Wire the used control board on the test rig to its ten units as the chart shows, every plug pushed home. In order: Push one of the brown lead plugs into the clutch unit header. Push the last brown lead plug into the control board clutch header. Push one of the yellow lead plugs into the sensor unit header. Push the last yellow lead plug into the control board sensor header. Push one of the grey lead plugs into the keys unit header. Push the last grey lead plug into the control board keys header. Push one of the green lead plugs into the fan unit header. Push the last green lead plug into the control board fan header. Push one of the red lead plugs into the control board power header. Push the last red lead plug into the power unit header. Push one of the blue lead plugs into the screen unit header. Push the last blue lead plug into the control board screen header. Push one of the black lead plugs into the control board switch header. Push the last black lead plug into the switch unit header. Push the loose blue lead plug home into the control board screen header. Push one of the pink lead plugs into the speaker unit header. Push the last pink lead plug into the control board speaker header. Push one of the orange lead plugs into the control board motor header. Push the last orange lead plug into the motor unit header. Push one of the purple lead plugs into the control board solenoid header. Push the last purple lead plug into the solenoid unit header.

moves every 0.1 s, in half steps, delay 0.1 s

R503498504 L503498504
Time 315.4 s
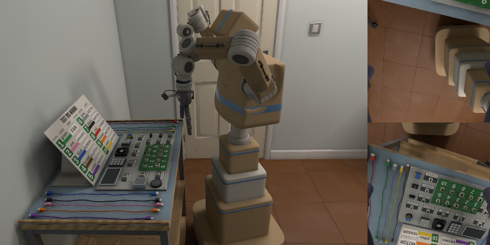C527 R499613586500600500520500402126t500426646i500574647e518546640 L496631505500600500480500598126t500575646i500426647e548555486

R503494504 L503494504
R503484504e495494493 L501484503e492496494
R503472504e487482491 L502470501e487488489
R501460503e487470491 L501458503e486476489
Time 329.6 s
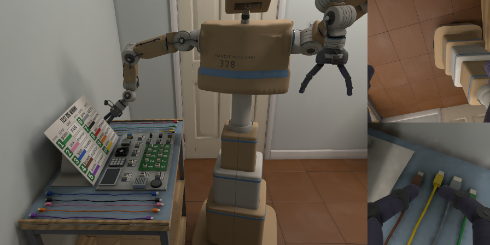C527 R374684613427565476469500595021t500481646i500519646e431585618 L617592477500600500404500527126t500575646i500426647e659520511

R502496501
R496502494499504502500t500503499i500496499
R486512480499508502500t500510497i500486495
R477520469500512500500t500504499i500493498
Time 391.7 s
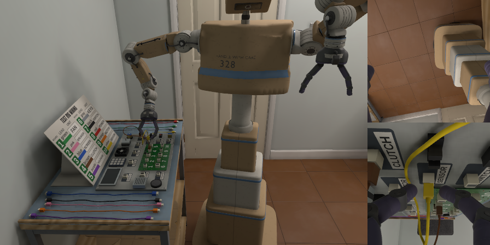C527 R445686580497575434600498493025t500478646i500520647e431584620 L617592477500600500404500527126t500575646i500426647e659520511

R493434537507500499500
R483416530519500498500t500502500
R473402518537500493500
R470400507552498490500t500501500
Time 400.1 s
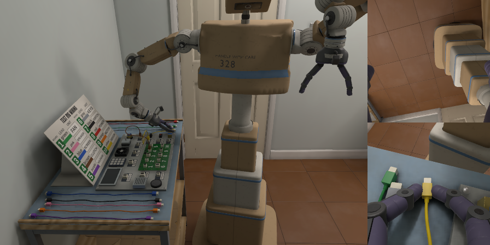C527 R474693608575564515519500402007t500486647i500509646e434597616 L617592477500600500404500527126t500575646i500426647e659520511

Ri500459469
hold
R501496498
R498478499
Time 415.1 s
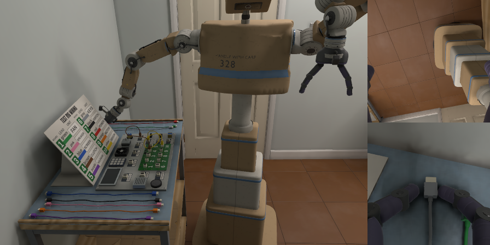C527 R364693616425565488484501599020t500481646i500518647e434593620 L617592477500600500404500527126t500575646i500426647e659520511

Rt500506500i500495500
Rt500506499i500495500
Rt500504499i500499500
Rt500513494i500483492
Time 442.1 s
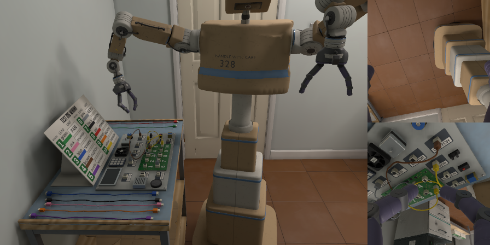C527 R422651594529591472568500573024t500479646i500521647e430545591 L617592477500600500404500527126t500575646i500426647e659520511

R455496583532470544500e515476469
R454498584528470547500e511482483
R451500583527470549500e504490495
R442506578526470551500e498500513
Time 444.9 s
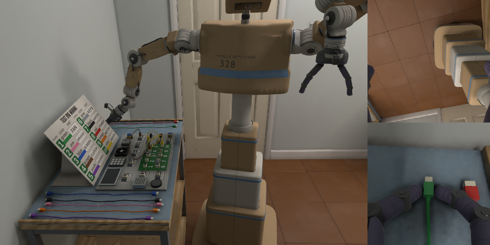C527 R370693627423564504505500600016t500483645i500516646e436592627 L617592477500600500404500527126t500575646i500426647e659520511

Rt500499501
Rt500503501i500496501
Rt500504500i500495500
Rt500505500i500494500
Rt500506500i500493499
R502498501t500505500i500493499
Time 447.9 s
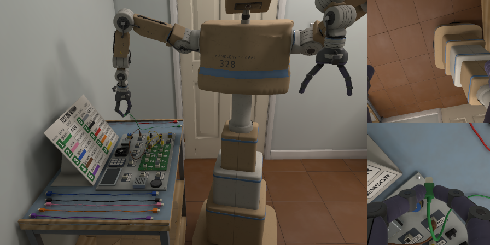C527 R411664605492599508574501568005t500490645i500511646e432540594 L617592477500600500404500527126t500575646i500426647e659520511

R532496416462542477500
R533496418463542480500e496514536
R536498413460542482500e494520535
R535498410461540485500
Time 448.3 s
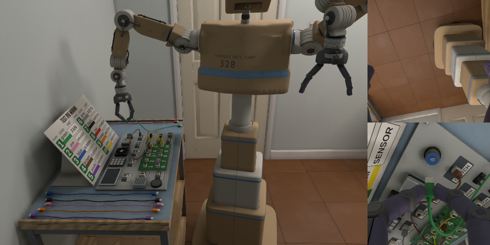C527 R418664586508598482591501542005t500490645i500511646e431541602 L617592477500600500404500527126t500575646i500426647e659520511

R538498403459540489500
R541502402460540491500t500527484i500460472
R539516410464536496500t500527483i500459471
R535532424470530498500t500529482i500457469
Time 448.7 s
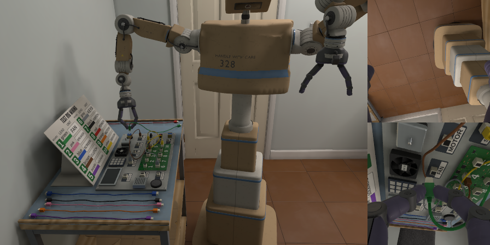C527 R425665566506588453599500514005t500490645i500511646e430548609 L617592477500600500404500527126t500575646i500426647e659520511

R525548448475524501500
R515554474481518502500
R509550491488510501500
R507540499
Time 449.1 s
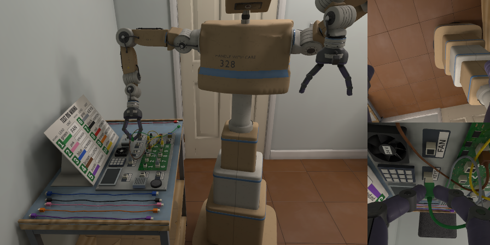C527 R430674553498578438600500496005t500490645i500511646e428566614 L617592477500600500404500527126t500575646i500426647e659520511

R504520502t500526484i500460472
R502506501t500521489i500466480
R502498501t500515493i500474486
Rt500513494i500478489
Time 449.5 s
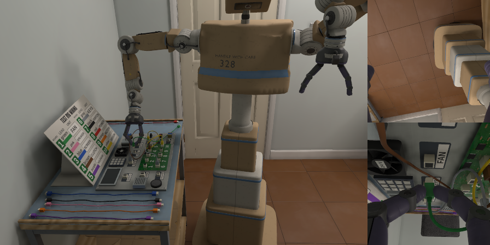C527 R430679552497577436600500495005t500490645i500511646e428573616 L617592477500600500404500527126t500575646i500426647e659520511

hold
hold
hold
R503496504
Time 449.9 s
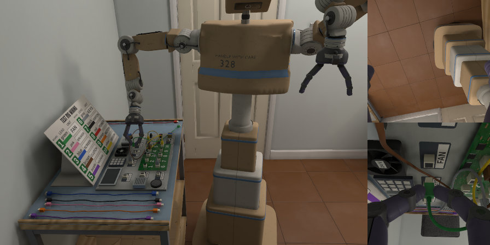C527 R430679552497577436600500495006t500489645i500512647e428573616 L617592477500600500404500527126t500575646i500426647e659520511

hold
hold
hold
hold
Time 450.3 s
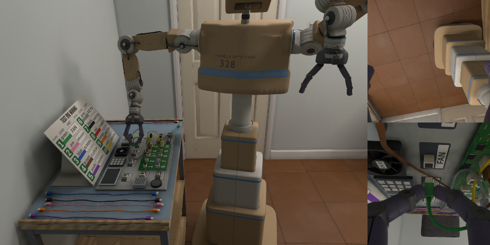C527 R430679553497577436600500495006t500489645i500512647e428573616 L617592477500600500404500527126t500575646i500426647e659520511

hold
hold
hold
hold
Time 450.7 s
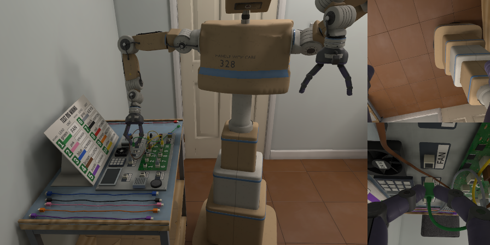C527 R430679553497577436600500495006t500489645i500512647e428573616 L617592477500600500404500527126t500575646i500426647e659520511

hold
hold
hold
R502500501
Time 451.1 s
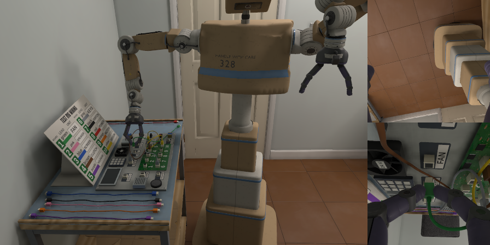C527 R430679553497577436600500495006t500489645i500512647e428573616 L617592477500600500404500527126t500575646i500426647e659520511

R501504503498500499500
R501508503498498499500
R501508503499496497500
R500508500497496496500
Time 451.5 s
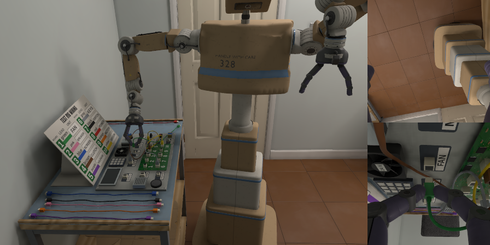C527 R430681553497577436600499495006t500489645i500512647e429574616 L617592477500600500404500527126t500575646i500426647e659520511

R502508501
R502510501
R502508501
R502508501
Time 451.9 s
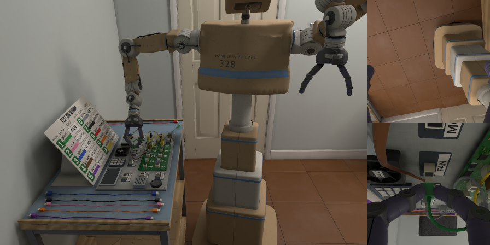C527 R430683553500576435600497497006t500489645i500512647e429577617 L617592477500600500404500527126t500575646i500426647e659520511

R504508502
R502508501
R502510501t500517492i500473486
R503512499t500520490i500469482
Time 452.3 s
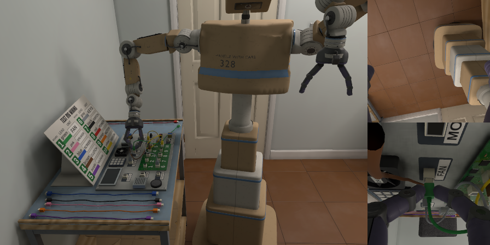C527 R430685553500576435600498497006t500489645i500512646e429579617 L617592477500600500404500527126t500575646i500426647e659520511

R503516499t500522488i500465479
R500518500t500525486i500462475
R502518501t500528483i500459471
R502514501t500528482i500457469
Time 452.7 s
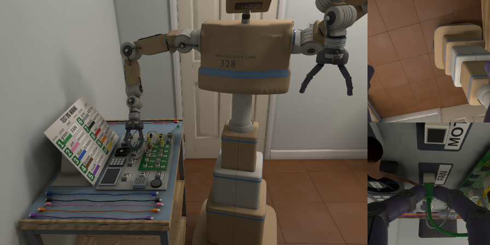C527 R430687552500576434600498497005t500490645i500511646e430581617 L617592477500600500404500527126t500575646i500426647e659520511

hold
R502508501t500528483
R504504502
R503500504
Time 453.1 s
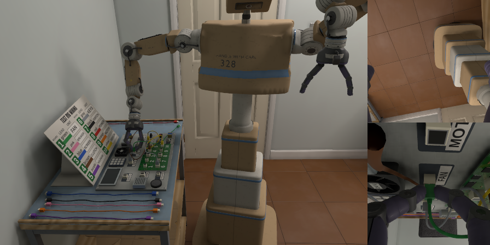C527 R430687552500575434600498497005t500490644i500511646e430582617 L617592477500600500404500527126t500575646i500426647e659520511

R503496504
hold
hold
Rt500526485i500461474
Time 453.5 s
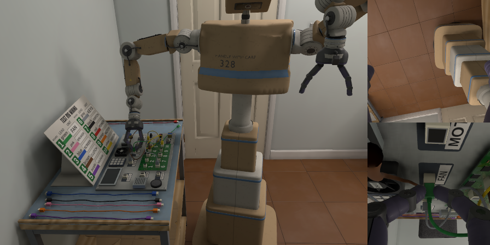C527 R430687552500576435600497497005t500490644i500511646e430581617 L617592477500600500404500527126t500575646i500426647e659520511

Rt500525486i500462475
Rt500512494i500481491
Rt500499500i500500501
Rt500498500i500502500
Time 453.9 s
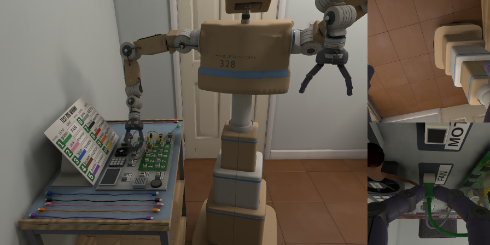C527 R430687552500576435600498497005t500490645i500511646e430581617 L617592477500600500404500527126t500575646i500426647e659520511

Rt500496500i500504500
Rt500493500i500507499
Rt500492501i500507500
Rt500495501i500504500
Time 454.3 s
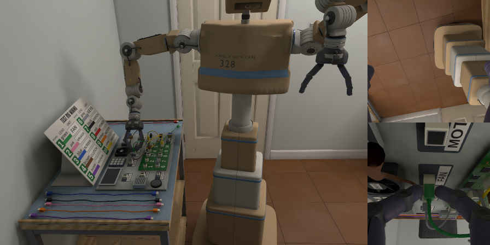C527 R430687553500576435600498497014t500485645i500515646e430581617 L617592477500600500404500527126t500575646i500426647e659520511

hold
hold
hold
Re497498492
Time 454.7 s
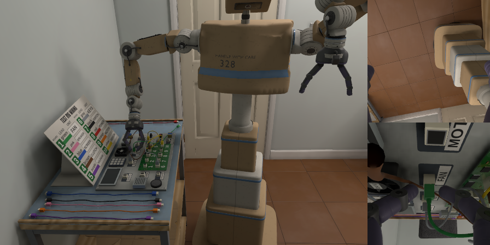C527 R430687553500576435600498497023t500480646i500520646e430581617 L617592477500600500404500527126t500575646i500426647e659520511

hold
hold
Re497500488
hold
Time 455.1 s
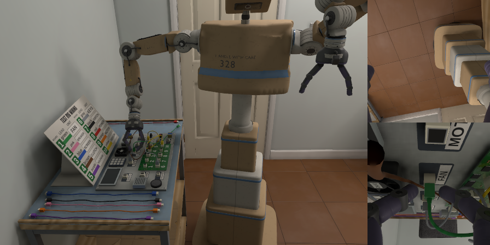C527 R430687553500576435600498497023t500480646i500520646e429581616 L617592477500600500404500527126t500575646i500426647e659520511

hold
Re497498492
hold
Re496496489
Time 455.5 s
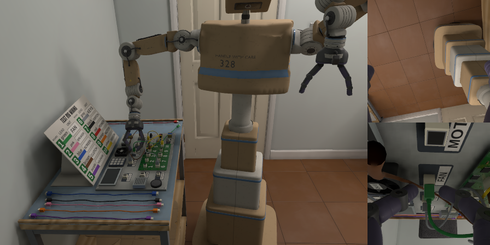C527 R430687553500576435600498497023t500480646i500520646e429580614 L617592477500600500404500527126t500575646i500426647e659520511

R503496504
R502482510
R503468526
R504444533503500499500
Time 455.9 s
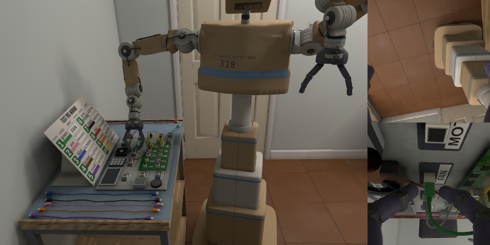C527 R430686553500576435600498496023t500480646i500520646e429579614 L617592477500600500404500527126t500575646i500426647e659520511

R505426536507502499500
R508406529519508498500e525410572
R512392526531512495500
R518404549544516492500
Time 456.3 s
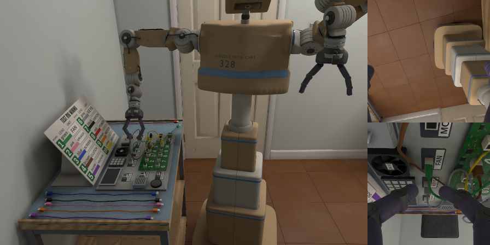C527 R430672560498580440600497493023t500480646i500520646e431564625 L617592477500600500404500527126t500575646i500426647e659520511

R521432579554518491500
R521464595556518490500
R522484600558520486500
R531496591555520483500
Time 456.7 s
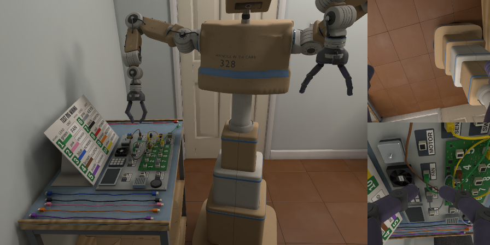C527 R434658575497596471598496480023t500480646i500520646e438550633 L617592477500600500404500527126t500575646i500426647e659520511

R541498585555520483500
R556498576556520481500
R569498567555518478500
R581500562557518474500
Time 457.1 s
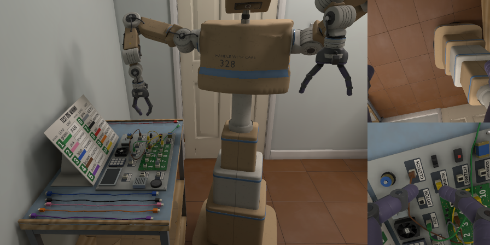C527 R442657593508599508593495464023t500480646i500520646e434551627 L617592477500600500404500527126t500575646i500426647e659520511

R585502557555516474500
R594502559554514471500
R597504561550510471500
R585510553540506477500
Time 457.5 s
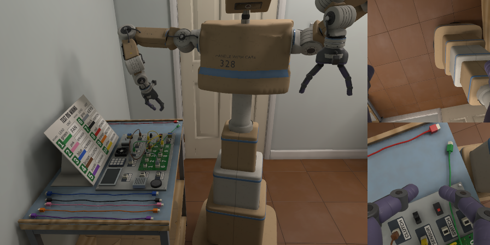C527 R460658606528586541588494452023t500480646i500520646e428564617 L617592477500600500404500527126t500575646i500426647e659520511

R560516536528502485500
R548518526519500489500e500550469
R544520524516498490500e502544470
R539532521513498491500
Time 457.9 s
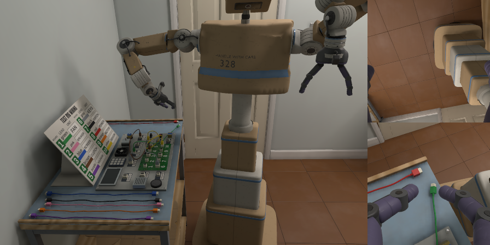C527 R474660615540571558585494448023t500480646i500520646e428578610 L617592477500600500404500527126t500575646i500426647e659520511

R535560519510500494500
R527578513504500497500e512558466
R519578507
R513566502
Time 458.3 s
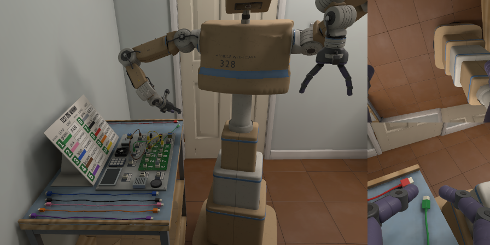C527 R481672619543564564586494449023t500480646i500520646e430589603 L617592477500600500404500527126t500575646i500426647e659520511

R508550502
R505534503
R504516502
hold
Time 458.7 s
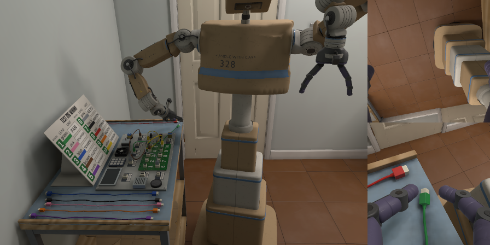C527 R483684619543564564586494449023t500480646i500520646e432597599 L617592477500600500404500527126t500575646i500426647e659520511

hold
hold
hold
R500506504497500496500t500501500i500499500
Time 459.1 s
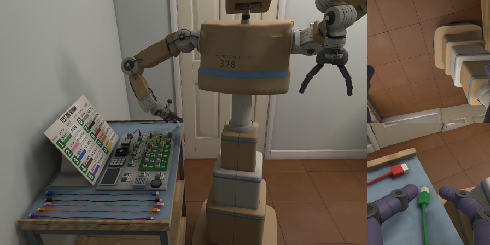C527 R483684619543564563586494449023t500480646i500520646e432598599 L617592477500600500404500527126t500575646i500426647e659520511

R499516506495500493500t500504499i500494499
R499520506495500493500t500501500i500499500
R499520506498500495500t500506498i500491497
R500520504t500499501i500502501
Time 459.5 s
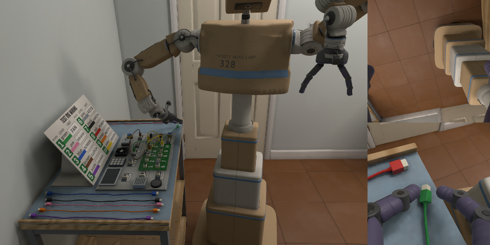C527 R482688620546564562585489449018t500482645i500517646e433598600 L617592477500600500404500527126t500575646i500426647e659520511

R502520501
R502514501t500497501
R502510501
Ri500501500
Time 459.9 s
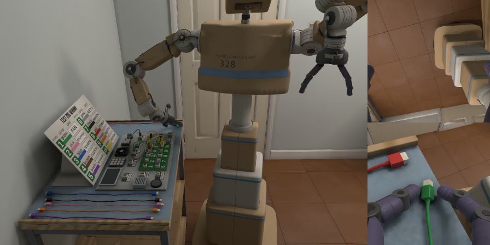C527 R482692620546563562585488449020t500481646i500518647e434601599 L617592477500600500404500527126t500575646i500426647e659520511

hold
R501500503
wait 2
Rt500504501i500495500
hold
Rt500504500i500495500
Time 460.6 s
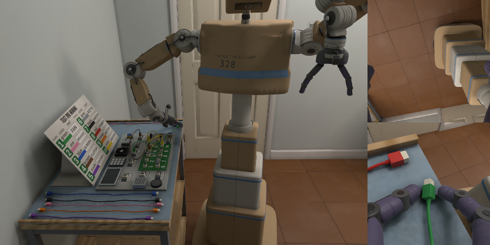C527 R482692620546564562585488449019t500482646i500518647e435602598 L617592477500600500404500527126t500575646i500426647e659520511

Rt500506500i500494500
Rt500506500i500494500
Rt500502499i500498499
Rt500512494i500481491
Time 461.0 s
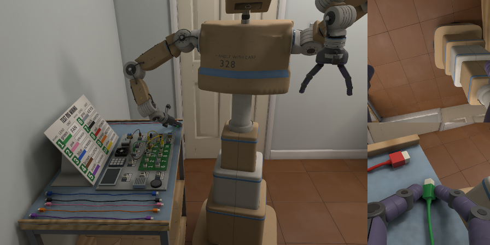C527 R482692620546563562585489449011t500486647i500513648e434602598 L617592477500600500404500527126t500575646i500426647e659520511

Rt500524486i500466478
Rt500532480i500457468
Rt500527484i500461473
Rt500529483i500459470
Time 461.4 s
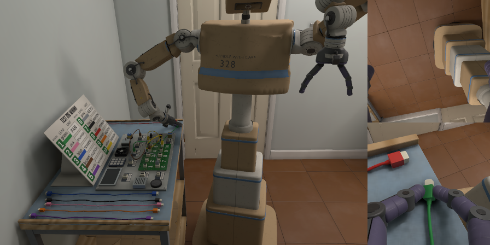C527 R482692620546564562585488449006t500488645i500511646e435602598 L617592477500600500404500527126t500575646i500426647e659520511

hold
R503494499t500528483
R500478500
R496456500t500526485i500461473
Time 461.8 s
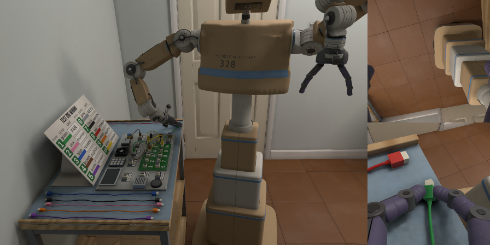C527 R482692620546564562585488449006t500489645i500511646e434602598 L617592477500600500404500527126t500575646i500426647e659520511

R487436500t500520490i500468481
R478422496499500502500t500514494i500475487
R466406488498502504500t500516493i500473485
R454402475496502505500t500520490i500469481
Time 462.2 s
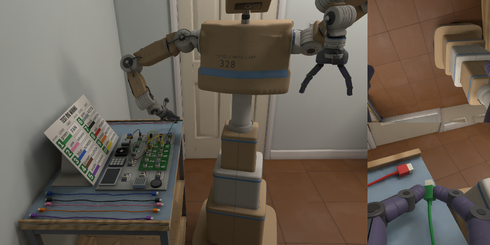C527 R479681619545565562585489449006t500488645i500511646e431593602 L617592477500600500404500527126t500575646i500426647e659520511

R443422448486502511500t500524487i500465478
R437450420476502517500t500526485i500462474
R433472400469500523500t500529483i500459470
R435486392463496526500t500528483
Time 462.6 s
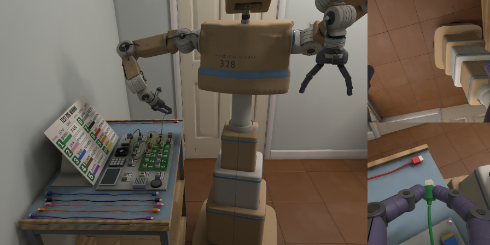C527 R468665609540574554585490449006t500488645i500511646e427578608 L617592477500600500404500527126t500575646i500426647e659520511

R440494395455492529500i500458469
R441496398452488530500t500523485i500465474
R446496400450486529500
R462496419458488522500t500498504i500502504
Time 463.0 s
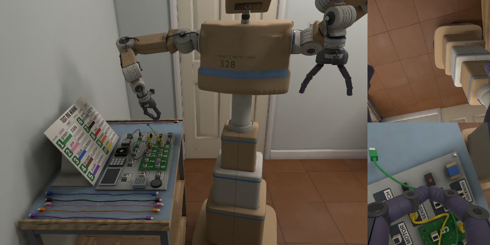C527 R453664586522593529590493456000t500494643i500504643e427574609 L617592477500600500404500527126t500575646i500426647e659520511

R481496457476492513500
R497498488491498505500t500499503i500500503
R502498501t500503499i500495498
Rt500517491i500476486
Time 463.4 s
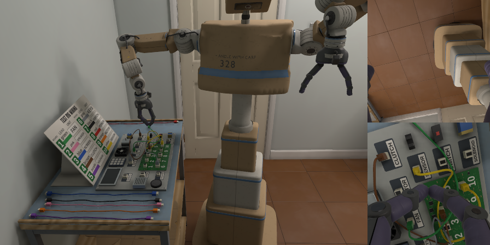C527 R448664574511599512593495463000t500492647i500507647e427572611 L617592477500600500404500527126t500575646i500426647e659520511

Rt500524485i500466477
Rt500517491i500475486
Rt500509496i500486493
Rt500502499i500496498
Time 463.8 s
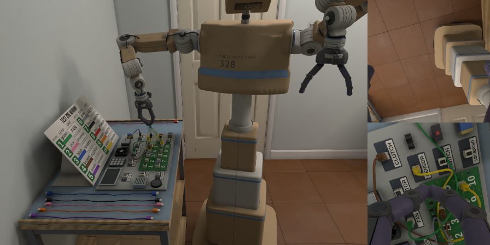C527 R448664574511599512592494462000t500494645i500505646e427571611 L617592477500600500404500527126t500575646i500426647e659520511

Rt500500499i500498499
R505496507t500500499i500499499
R511496523502500501500t500495500i500505500
R520498541504500500500t500488501i500513501
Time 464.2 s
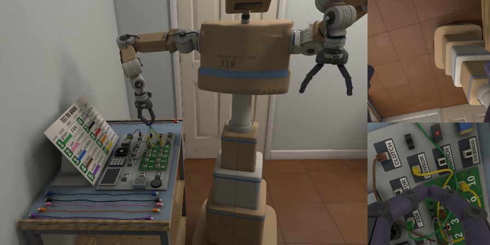C527 R448664575511599512592494462000t500492645i500506646e427571611 L617592477500600500404500527126t500575646i500426647e659520511

R534498554513500500500t500486500i500516501
R537498556518500500500
R531498546519498498500t500496500i500506500
R522498537518500500500
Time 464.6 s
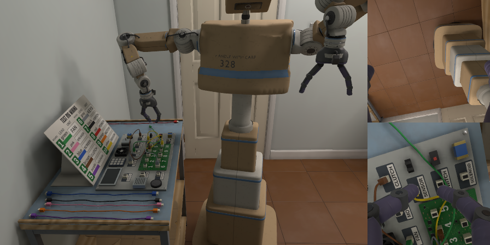C527 R453664585511598519592497462024t500479646i500519647e428571613 L617592477500600500404500527126t500575646i500426647e659520511

R519498534518500500500
R517498533516500499500
R519498534516500499500t500501500e496512480
R514498536518498500500e496508476
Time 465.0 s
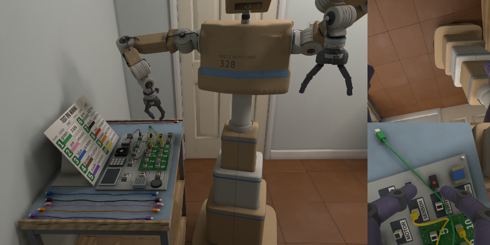C527 R457664592511594531593501462026t500478646i500521647e427574610 L617592477500600500404500527126t500575646i500426647e659520511

R501498534518494500500t500501500i500499500e495504473
R491498538520490501500e495496473
R488498539519490503500e495492469
R490498539519490503500e495490464
